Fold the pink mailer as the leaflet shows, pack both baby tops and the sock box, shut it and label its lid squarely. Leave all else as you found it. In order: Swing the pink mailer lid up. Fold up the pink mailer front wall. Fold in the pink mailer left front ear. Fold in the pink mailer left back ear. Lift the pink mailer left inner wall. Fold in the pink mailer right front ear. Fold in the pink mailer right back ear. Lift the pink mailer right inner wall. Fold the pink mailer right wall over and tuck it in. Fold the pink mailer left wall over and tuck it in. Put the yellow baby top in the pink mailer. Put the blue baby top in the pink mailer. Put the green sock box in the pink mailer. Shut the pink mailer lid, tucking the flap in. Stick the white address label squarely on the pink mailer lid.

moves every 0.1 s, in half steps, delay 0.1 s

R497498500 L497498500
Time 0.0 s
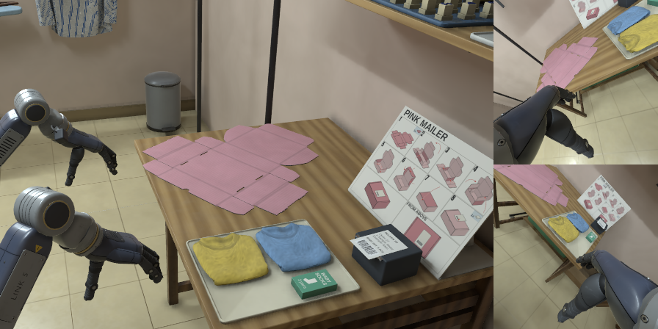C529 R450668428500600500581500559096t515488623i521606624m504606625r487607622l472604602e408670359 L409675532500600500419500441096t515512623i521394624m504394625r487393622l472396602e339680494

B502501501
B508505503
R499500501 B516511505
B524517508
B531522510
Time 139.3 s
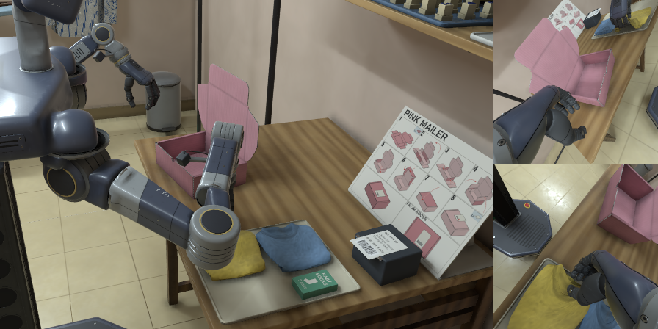C529 R490690511516589458469545584016t516533624i521563625m504564624r488565621l472562609e491647437 L424663624500600500402500519035t515478624i521429625m504428625r488428622l472426609e338656618

R505446489506492503500t502526489i500485495m501493498r500498500l500499500
R505440486513482507500
R505438483519478510500t502528488i500483494m500492497e490492476
R508436483520476511500e491494480
R510434493520478511500t502530487i499482494m500491497r500497499l500499500e498490493
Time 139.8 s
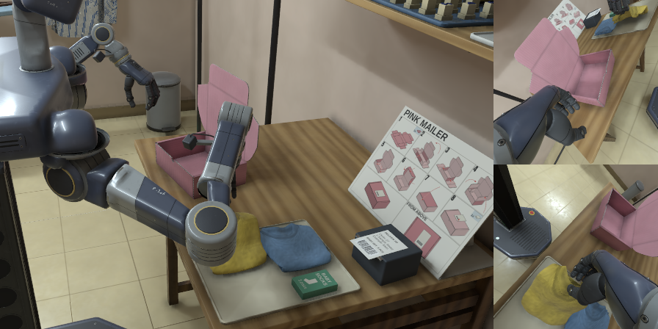C529 R492675509516593468458536583015t516534624i521563625m504563624r488565621l472561609e490644433 L424663624500600500402500519035t515478624i521429625m504428625r488428622l472426609e338656617

R510432507517484508500t503532486m500491497e506466503
R512426528513490507500t503533485i499482494m500490497r500497499e514442517
R513424546509496506500t503534484i499480493l500499500e523440539
R511428558507500504500t503535483i499479492m501489496e525454558
R504436565507500504500t503536482i499478492l500499500e524462565
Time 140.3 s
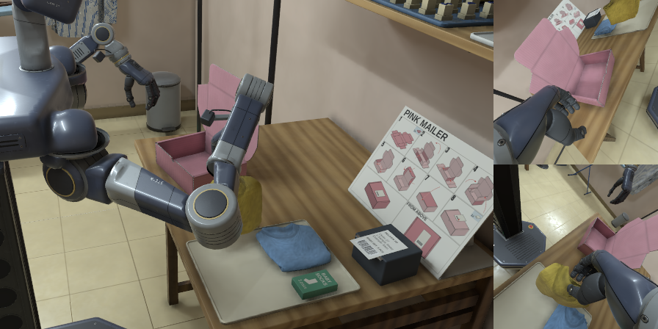C529 R496656514511598484445520581014t516534624i521563625m503563625r487564621l472560609e492633436 L424663624500600500402500519035t515478624i521429625m504428625r488428622l472426609e338656617

R494452575507500504500t503537481i500478491m501489496l500499500e519468563
R486466584507502504500t503538480i500477491m501488495r500497500e517474569
R482472588507502504500t504539479e514480575
R482474588507500504500t504540478e510482576
R480480589507500504500r501496499e505484575
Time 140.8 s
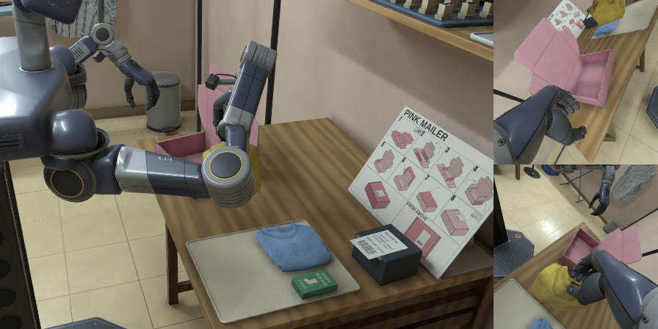C529 R494644534507599489445513582014t516533624i521562625m504562625r487563621l472559609e497625455 L424663624500600500402500519035t515478624i521429625m504428625r488428622l472426609e338656617

R480484589507500504500e501486576
R480488589506500503500e497488581
R479494591506500503500
R477496592507500501500
R475496590507500501500
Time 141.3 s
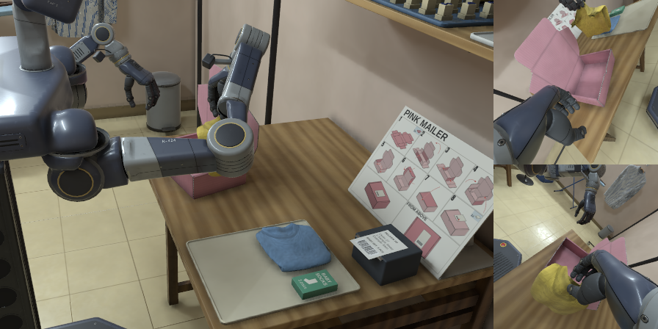C529 R489640560503600494444507583013t516534624i521562625m505562625r488563621l473559609e496621477 L424663624500600500402500519035t515478624i521429625m504428625r488428622l472426609e338656617

R465498583
R452504579504500501500
R445506577506500503500
R449506570e471496558
R468502542503500500500
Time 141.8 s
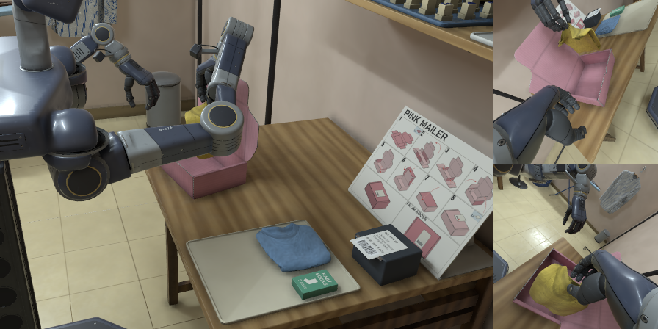C529 R477640586500600499444501583013t516534624i521562625m505562625r488563621l473559609e490621498 L424663624500600500402500519035t515478624i521429625m504428625r488428622l472426609e338656617

R489498511
Rt502540479i499477490m500488495
hold
hold
hold
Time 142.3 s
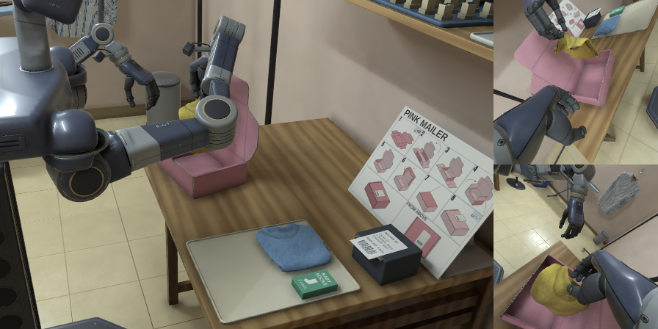C529 R473641592500600500444500583013t516534624i518562625m504561624r488562621l473559609e488620502 L424663624500600500402500519035t515478624i521429625m504428625r488428622l472426609e338656618

R497498497
hold
hold
hold
R499530496
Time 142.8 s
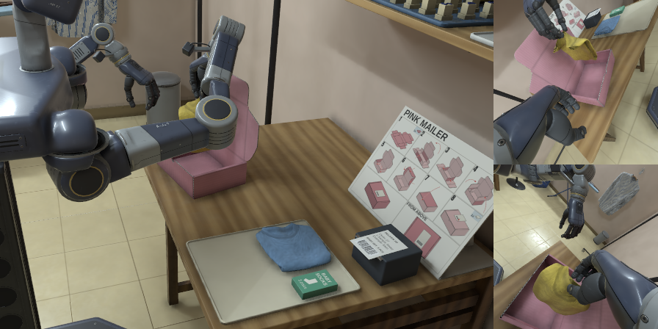C529 R473641592500600500444500583013t516534624i518562625m504561624r488561621l473559609e488620502 L424663624500600500402500519035t515478624i521429625m504428625r488428622l472426609e338656618

R500560494t502540479i502476490
R504568490
R505562489e512532479
R503556489
R500550494
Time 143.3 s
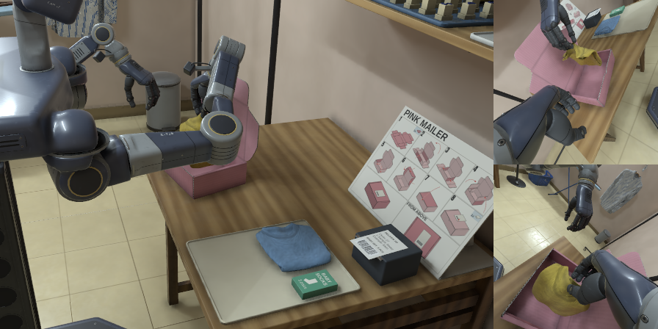C529 R474655591500600500444500583013t516534624i518562625m504561624r488561621l473559609e491629498 L424663624500600500402500519035t515478624i521429625m504428625r488428622l472426609e338656618

R492546509497500497500
R483544520496500496500t501540479
R476540530496500496500
R476538533494500497500
R475538532493500496500
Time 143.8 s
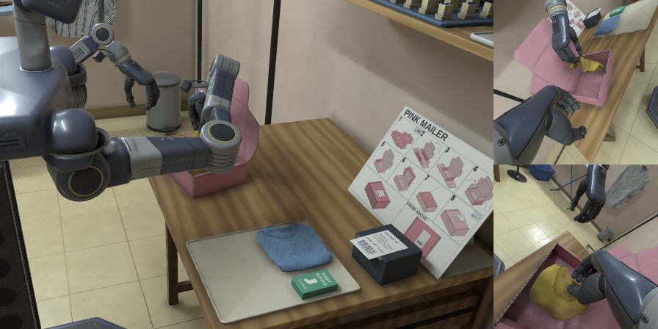C529 R471668595502600497444504583013t516534624i518562625m504561624r488561621l473559609e489634502 L424663624500600500402500519035t515478624i521429625m504428625r488428622l472426609e338656617

R476538530494500494500
R478540529496500496500e476506533
R481546526497500497500e478508531
R482546522497500497500
R485544519
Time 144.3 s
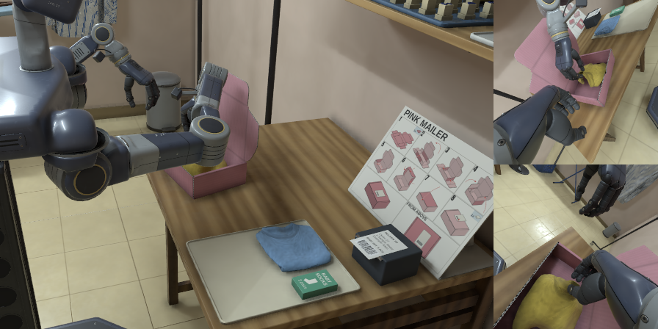C529 R465680603505599491444510582013t515534624i518562625m504561624r488561621l473559609e483636512 L424663624500600500402500519035t515478624i521429625m504428625r488428622l472426609e338656617

R489544514
R492542509
R493540504503500500500
R494538503
R496522501t501540479i502475490m501488495r499498500
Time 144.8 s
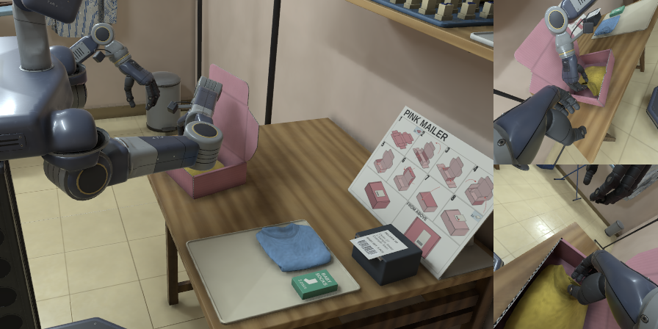C529 R462692607506599491444511582013t515534624i518562625m504561624r488561621l473559609e479642515 L424663624500600500402500519035t515478624i521429625m504428625r488428622l472426609e338656617

R497514497500500500500
Rt502539480i501476490m501487494r500495498
hold
Rt501530486i501481493m501489495r501495498
Rt501511497i504492498m501496499r500498500
